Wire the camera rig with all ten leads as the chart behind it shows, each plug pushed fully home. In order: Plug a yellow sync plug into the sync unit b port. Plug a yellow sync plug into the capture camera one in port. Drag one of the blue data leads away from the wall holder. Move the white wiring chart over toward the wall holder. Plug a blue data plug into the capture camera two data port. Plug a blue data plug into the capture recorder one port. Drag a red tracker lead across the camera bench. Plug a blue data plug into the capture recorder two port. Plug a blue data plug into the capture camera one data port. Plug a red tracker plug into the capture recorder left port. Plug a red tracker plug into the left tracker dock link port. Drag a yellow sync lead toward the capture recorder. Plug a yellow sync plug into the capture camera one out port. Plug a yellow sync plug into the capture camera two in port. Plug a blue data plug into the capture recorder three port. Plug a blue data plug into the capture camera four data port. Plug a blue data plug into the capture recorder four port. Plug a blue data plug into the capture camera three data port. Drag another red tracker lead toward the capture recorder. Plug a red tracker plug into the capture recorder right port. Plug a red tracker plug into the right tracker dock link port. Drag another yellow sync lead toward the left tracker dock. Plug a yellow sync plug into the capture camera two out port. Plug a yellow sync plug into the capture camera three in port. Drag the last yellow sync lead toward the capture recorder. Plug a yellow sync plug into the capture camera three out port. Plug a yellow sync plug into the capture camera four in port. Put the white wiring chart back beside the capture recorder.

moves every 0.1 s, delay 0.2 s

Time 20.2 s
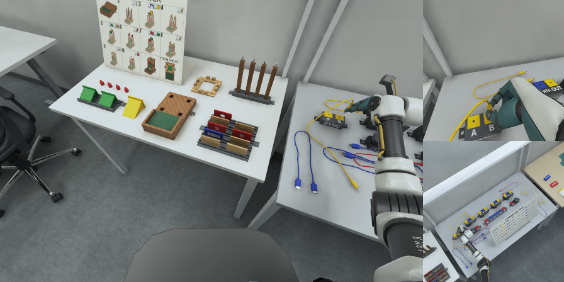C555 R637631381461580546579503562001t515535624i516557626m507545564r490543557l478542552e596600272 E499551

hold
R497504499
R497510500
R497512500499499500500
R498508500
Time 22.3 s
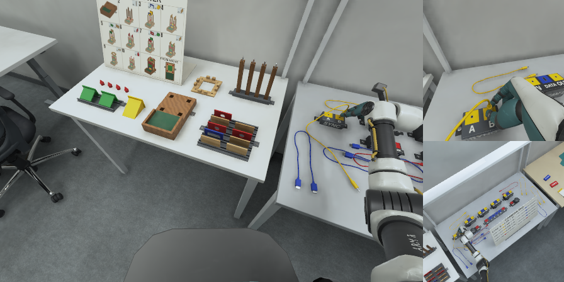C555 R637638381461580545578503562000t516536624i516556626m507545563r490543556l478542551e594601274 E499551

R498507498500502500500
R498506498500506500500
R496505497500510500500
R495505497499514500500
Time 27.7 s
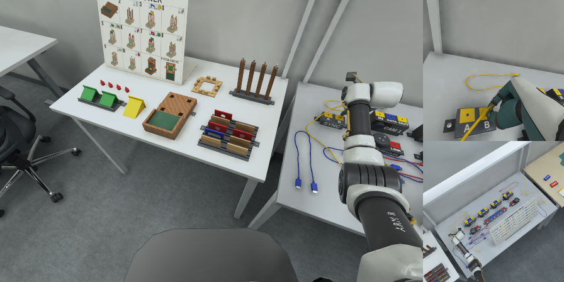C555 R638637383487597518578498562000t515536624i517551625m507544567r490540560l479539554e585597289 E499551

Rm500500497r500501498l500501498
hold
R498511497t501517494i503485493
R499502498t501508498i501496498m500500504r500500503l500500503
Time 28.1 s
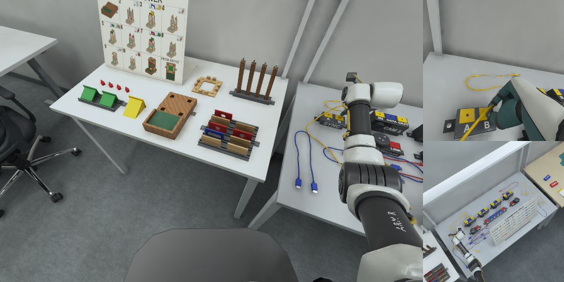C555 R638637383487597518578498562000t515535624i517551625m507544564r490541557l478540552e585597289 E499551

R499498499t500496500i499510500m500500506r500499504l500499504
R499497499t499492500i498514500r500499507l501499507
Rt499492500i498515500m500500503
Rt499493500i499508500m500500502r500501503
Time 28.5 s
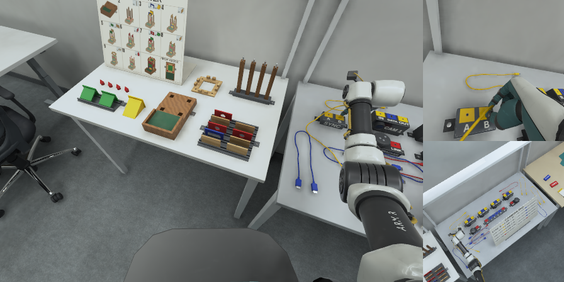C555 R637637382486598516578501562005t515532624i516559625m507544569r490540562l479539556e584596288 E499551

Rt500498500i500502500m499500502r500500502l500500501
Rm499500502
Rt500501500m500500502
R499492499t500505499i500498499m500500502
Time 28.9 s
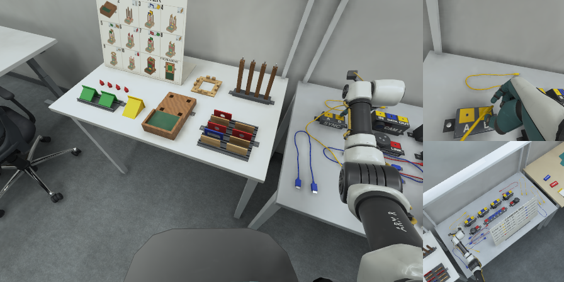C555 R637636382487598516578500562014t515526624i515567625m506544572r490540566l479539559e584596288 E499551

R499481499t500501500i500501500m500500502
R500465495499500499500t501506499i501495499m500500501r500500499l500500499
R501453488497500497500t501512497i501488497m500500497r500500497l500500497
R502456472494500494500t502516495i502484495l501500497
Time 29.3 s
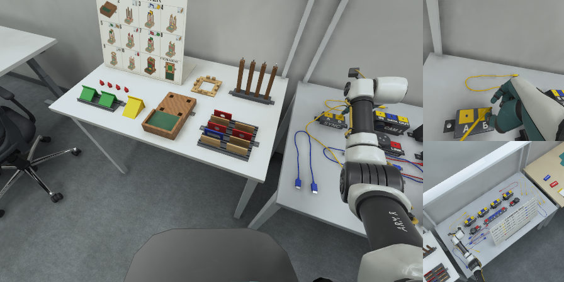C555 R637631382487598516578500562010t515530624i516566625m506544574r490540566l479539559e585596288 E499551

R503472452489500491500t500493502i499505502m500500502r500500501l500500501
R505490437485500488500m500500502l500500502
R506497431483500487500t499488503m500500502
R506500430482500487500m500500501l500500501
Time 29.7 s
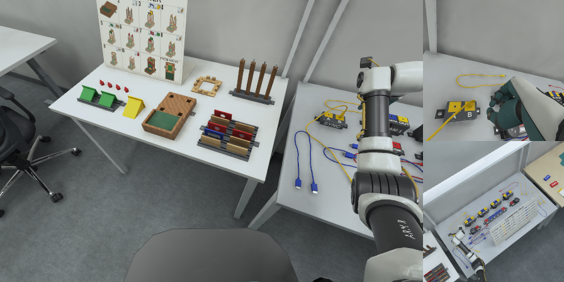C555 R638620369495600507578500562002t516535623i516560624m506543573r491540565l479539558e589598283 E499551

R506501429482500487500
R505502432482500487500
R505501438484500488500i500501500
R504501448486500490500
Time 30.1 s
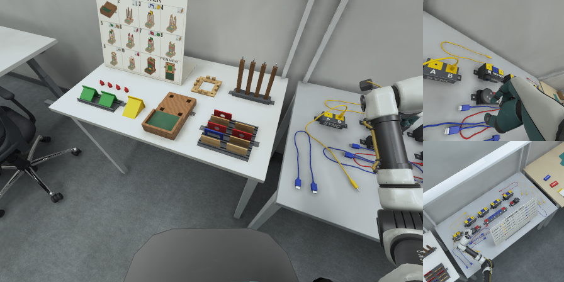C555 R641620339515597482578500562012t515527624i515565626m506544574r490540566l478539559e601603259 E499551

R504500458489500492500
R502500472493500495500
hold
R499499496
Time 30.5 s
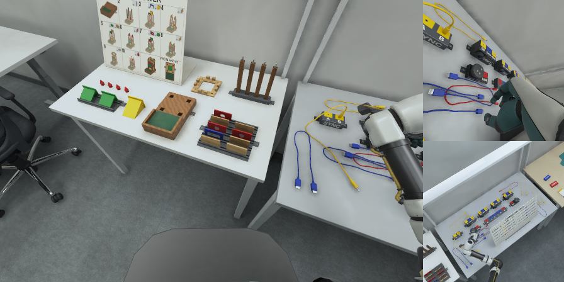C555 R643620322526591468578500562013t515527624i515566625m506544574r490540566l478539559e610597245 E499551

R499499500
hold
hold
hold
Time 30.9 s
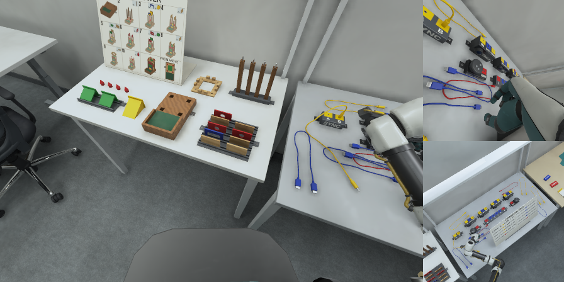C555 R643621321526591467578500562013t515527624i515566625m506544574r490540566l478539559e611596243 E499551

B501503495
B504512482
B508525463
B512536447
B514540440
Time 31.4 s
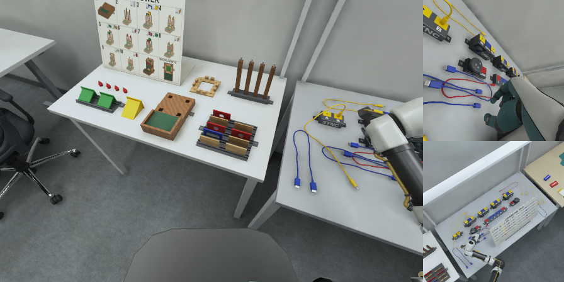C555 R642621322525591467578501562013t515527624i515566626m506544574r490540566l478539559e607597243 E499551

B514539442
B511531453
B507520469
hold
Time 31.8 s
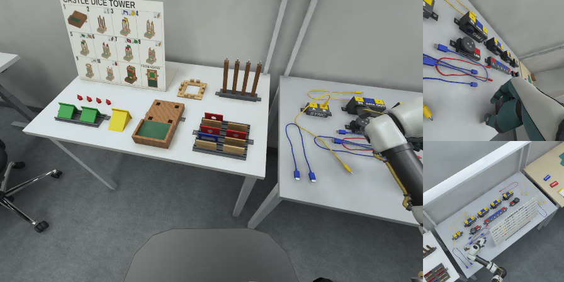C555 R643620322526591467578500562013t515527624i515566625m506544574r490540566l478539559e611596243 E499551

hold
hold
hold
R495495500500500499500
